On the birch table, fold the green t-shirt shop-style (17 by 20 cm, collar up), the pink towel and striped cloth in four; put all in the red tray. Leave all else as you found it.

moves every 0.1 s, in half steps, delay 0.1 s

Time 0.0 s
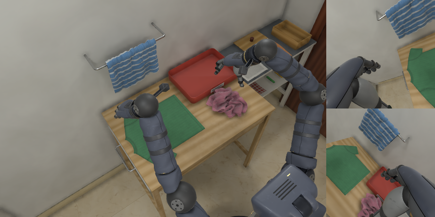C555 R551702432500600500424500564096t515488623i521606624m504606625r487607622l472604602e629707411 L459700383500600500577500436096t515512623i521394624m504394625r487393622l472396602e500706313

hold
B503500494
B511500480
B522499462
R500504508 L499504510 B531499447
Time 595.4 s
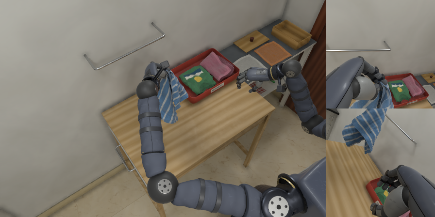C555 R576740447474596509409473532039t515519624i521574625m504574625r487575622l472577610e649764411 L489693434556567549558510419000t510448620i522446625m504440627r489455619l472448609e487689315

R504498499 L504498516 B496500504
L504500516500502500500 B497500503
R505500503 L505500512 B498500502
L506500510
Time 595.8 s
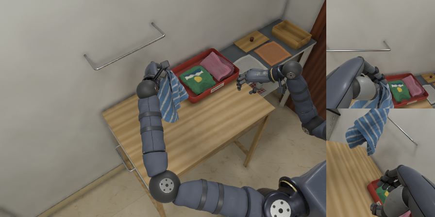C555 R576740446474596509409473531039t515519624i521574625m504574625r487575622l472577610e649764410 L489693435556567549558510419000t510448620i522446625m504440627r489455619l472448609e489689316

R504500501500502500500 L512498518502504501500 B499500501
L517500521500506500500 B500500504
R496500499500500500500 L516500519500504500500 B500500508
R488500497500496500500 L513500514500502500500 B500500513
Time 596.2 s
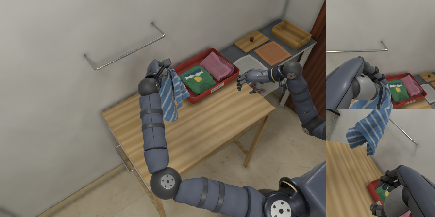C555 R575740445474596509409472531039t515519624i521574625m504574625r487575622l472577610e648764410 L491692437557567548556510418000t510448620i522446625m504440627r489455619l472448609e489688318

R483500493 L511500513500502500500 B500500516
R482498489500496500500 L515498514501504498500 B500500519
R486500492 L521498522501506498500 B500500520
R491500496500498500500 L525500529500506500500 B500500521
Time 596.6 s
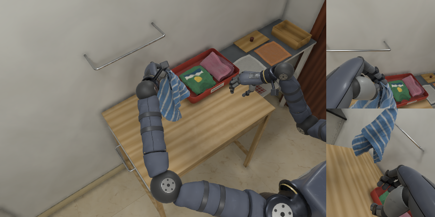C555 R565740441473596507407473524039t515519624i521574625m504574625r487575622l472577610e641763411 L487692433556566549558510419000t510448620i522446625m504440627r489455619l472448609e490688314

L530500535500506500500 B500500520
L530500535500506500500 B500500518
R504500501 L530500535500506500500 B500500515
R509500504500502500500 L527500532500506500500 B500500512
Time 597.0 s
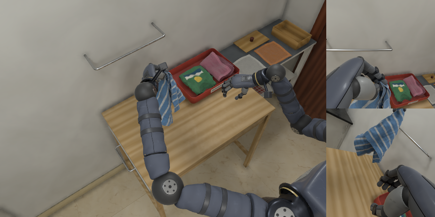C555 R557740437473596505406473518039t515519624i521574625m504574625r487575622l472577610e636763412 L487693433556567549559510420000t510448620i522446625m504440627r489455619l472448609e491688314

R513500507 L522500526500506500500e508490525 B500500508
R514500508500504500500 L521498522e505494520
R516500508 L518496519502504501500e504498518
R516500508500504500500 L515500514
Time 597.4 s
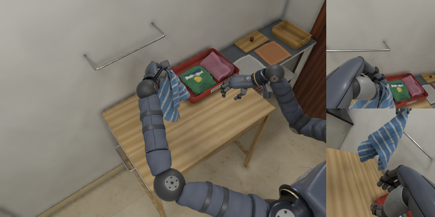C555 R559740438473596505406473519039t515519624i521574625m504574625r487575622l472577610e636764412 L490692436557566548557511418000t510448620i522446625m504440627r489455619l472448609e492687317

R511500505 L510500511500502500500
hold
hold
hold
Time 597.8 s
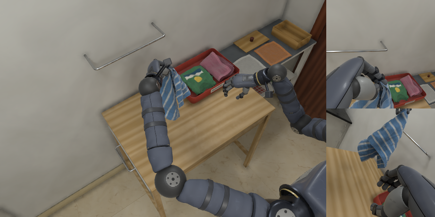C555 R560740438473596506406473520039t515519624i521574625m504574625r487575622l472577610e637764412 L491693437558567548556510418000t510448620i522446625m504440627r489455619l472448609e493687318

hold
L502500501
hold
hold
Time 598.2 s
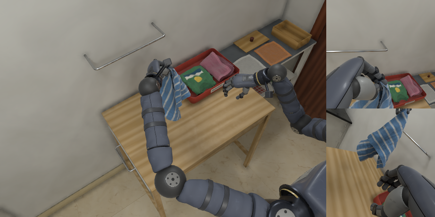C555 R560740438473596506406473520039t515519624i521574625m504574625r487575622l472577610e637764412 L491693437557567548556510418000t510448620i522446625m504440627r489455619l472448609e493687318

hold
hold
hold
hold
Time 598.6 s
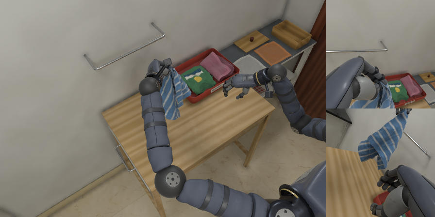C555 R560740438473596506406473520039t515519624i521574625m504574625r487575622l472577610e637764412 L491693437557567548556510418000t510448620i522446625m504440627r489455619l472448609e493687318

hold
hold
hold
hold
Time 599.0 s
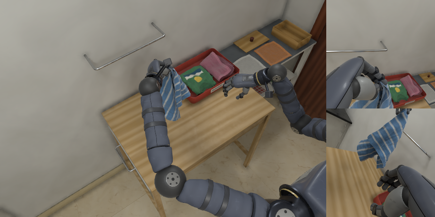C555 R560740438473596506406473520039t515519624i521574625m504574625r487575622l472577610e637764412 L491693437557567548556510418000t510448620i522446625m504440627r489455619l472448609e493687318

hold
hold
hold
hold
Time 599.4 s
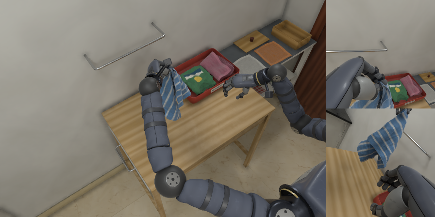C555 R560740438473596506406473520039t515519624i521574625m504574625r487575622l472577610e637764412 L491693437557567548556510418000t510448620i522446625m504440627r489455619l472448609e493687318

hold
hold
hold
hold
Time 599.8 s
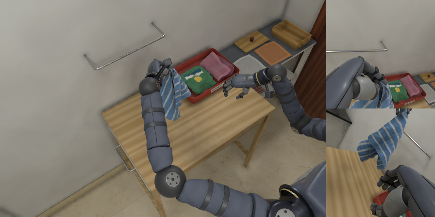C555 R560740438473596506406473520039t515519624i521574625m504574625r487575622l472577610e637764412 L491693437557566548556510418000t510448620i522446625m504440627r489455619l472448609e493687318

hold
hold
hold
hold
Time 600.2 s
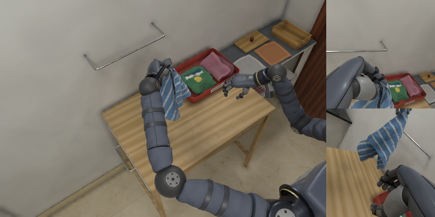C555 R560740438473596506406473520039t515519624i521574625m504574625r487575622l472577610e637764412 L491693437557566548556510418000t510448620i522446625m504440627r489455619l472448609e493687318

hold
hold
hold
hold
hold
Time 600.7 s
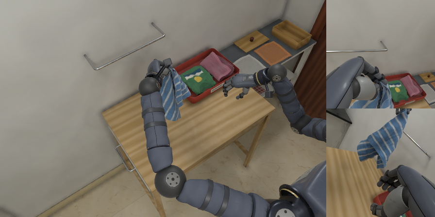C555 R560740438473596506406473520039t515519624i521574625m504574625r487575622l472577610e637764412 L491693437557566548556510418000t510448620i522446625m504440627r489455619l472448609e493687318

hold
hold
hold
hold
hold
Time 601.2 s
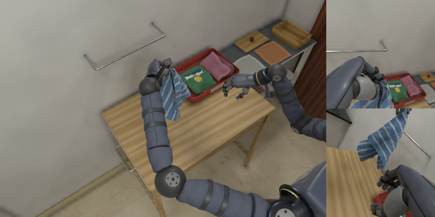C555 R560740438473596506406473520039t515519624i521574625m504574625r487575622l472577610e637764412 L491693437557566548556510418000t510448620i522446625m504440627r489455619l472448609e493687318

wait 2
R503500503502494509500 L504500501500498500500
R509500506502490517500 L505500503500496500500
R511502507502486523500 L507500504500494500500
R511502507502486525500 L509500504500492500500
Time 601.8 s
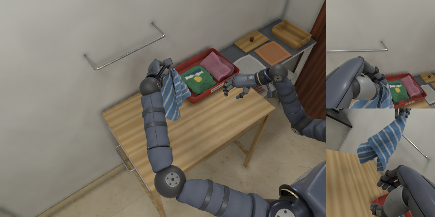C555 R560740439465594505408465515039t515519624i521574625m504574625r487575622l472577610e640767410 L492693438557566549558510419000t510448620i522446625m504440627r489455619l472448609e493686318

R510502509502486525500 L509502504500492500500
R508502508502486525500 L507502504500494500500
R508504508499486527500e530520487 L507502504500492500500
R508504508497486528500e541518494 L511502507500492500500
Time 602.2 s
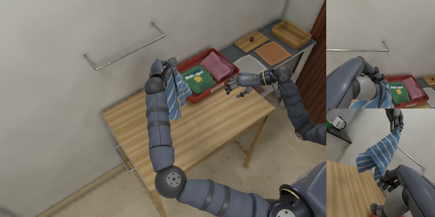C555 R562740441448585502415448505039t515519624i521574625m504574625r487575622l472577610e645772406 L493693439554567552562510422000t510448620i522446625m504440627r489455619l472448609e493684317

R510504511497486528500e544514497 L513502507500490500500
R510502511496488530500e542512497 L514502508500490500500
R510502511494488530500e539512494 L511502507500490500500
R510504511492490531500e532512490 L511504507500490500500
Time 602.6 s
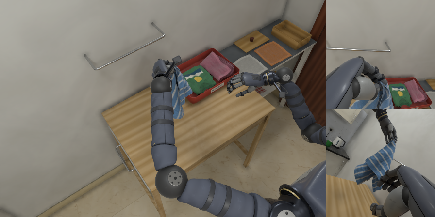C555 R563740443431572494428431499039t515519624i521574625m504574625r487575622l472577610e654775406 L496694440550567555567510427000t510448620i522446625m504440627r489455619l472448609e494681317

R510504511492490531500e517514484 L513504507500488500500
R510506511490490530500e509514482 L516506510500486500500
R510504511487492532500e508512484 L516502510500486500500
R509504513486494531500i500501500m500501500e508512484 L516504510500486500500
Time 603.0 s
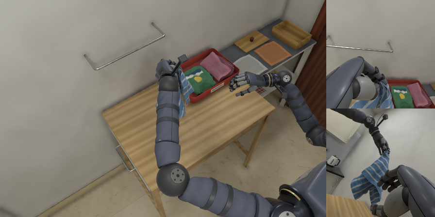C555 R564740445418554485445416499039t515519624i521574625m504574625r487575622l472577610e657778402 L498695442545567560574510433000t510448620i522446625m504440627r489455619l472448609e496677317

R508504510486496531500e504510485 L518504511500486500500
R506506510484496531500e500510484 L518504511500484500500
R508506508482496530500e498510483 L518506511498482499500e519470513
R508506508480498530500t500499500l500501500e494510482 L520506511500482500500e521470516
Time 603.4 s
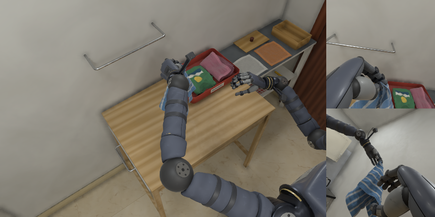C555 R566740447407529476468406509040t515519624i521575625m504575625r487575622l472577610e658780399 L502696445537567565582510443000t510448620i522446625m504440627r489455619l472448609e499671319

R506506508478500527500e493512480 L519504513500482500500e520474518
R504504507476500527500r500501500e492512477 L521506514500482500500e520480520
R505504505475502524500e494512476 L519504513500482500500e519482522
R503504505473504524500i500501500m500501500e495512472 L519506513500482500500e519484524
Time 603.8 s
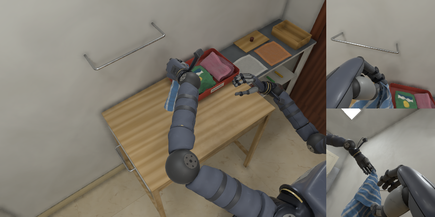C555 R567741448404508474486404523041t515519624i521575625m504575625r487575622l472577610e656782394 L505697448529567569588511453000t510448620i522446625m504440627r489455619l472448609e503667324

R503504503473504524500e494514469 L522506512500482500500e520484526
R504506501472506521500t500499500l500501500e494514467 L522506512500482500500
R502504501470508519500e495514464 L521504514500482500500
R500502500468508519500i500501500r500501500e496514462 L521504514500482500500
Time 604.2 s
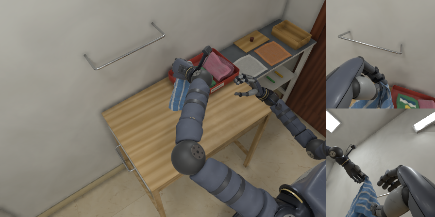C555 R568741449403487478503410543042t515518624i521576625m504576625r487576622l472578610e655785387 L509698451520567572593511465000t510448620i522446625m504440627r489455619l472448609e508664329

R501502498469510517500e496514460 L519506513500482500500
R501502498467510514500t500499500m500501500r500501500l500501500e499514456 L517506513500482500500
R501502498466512512500e498514454 L517506513500484500500
R501502498466512510500t500499500i500501500m500501500r500501500 L519504513500484500500
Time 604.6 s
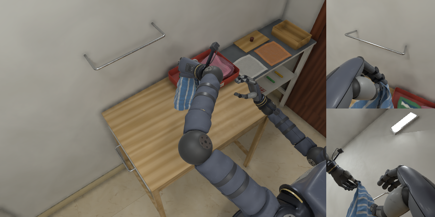C555 R568741450405470492518425564044t515518624i521576625m504577625r487577622l472579610e655788378 L513700454509567574597511478000t510448620i522446625m504440627r489455619l472448609e513662336

R501502496467512508500 L518504511500484500500
R501500496465514505500t500499500m500501500r500501500l500501500e491508448 L518504511500486500500
R501500496467514502500 L516504510500486500500
R499500496469512500500e491502454 L516504508500488500500
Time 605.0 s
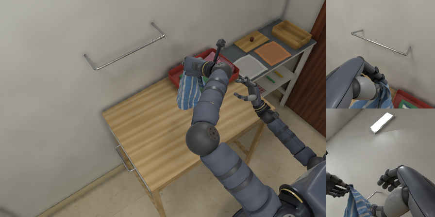C555 R568741450406466507527442577045t515517624i521577625m504577625r487578622l472579610e652790367 L516701456502566575599511488000t510448620i522446625m504440627r489455619l472448609e518661342

R501498498479508501500e502502478 L509502504500492500500
R501498498e517502507
Re524502521
Re523500523 L499500502
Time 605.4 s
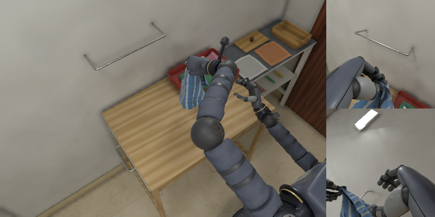C555 R568741450407467516531452582046t515517624i521577625m504578625r487578622l472580610e655790366 L518701457498566575599511492000t510448620i522446625m504440627r489455619l472448609e520661344

R500500500e524500525
Re524498525
Re524498525 L502500499
Re524496527
